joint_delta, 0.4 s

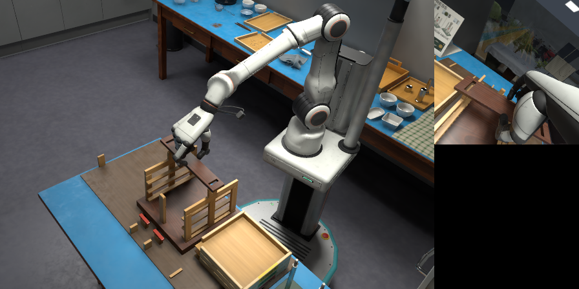R joints 34 -4 128 36 29 -65, 527 -204 257, 6 3 -100, 98 -17 6, 27, tips 24 33 156, 24 99 157, 9 64 89, -15 61 80, -31 58 74. Torso joints 580. Base. Camera 1356 468 1255, -63 -43 -65, -62 78 7

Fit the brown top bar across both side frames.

R501510509535485470485t500510497i501489496m500500500r500500499l501500501
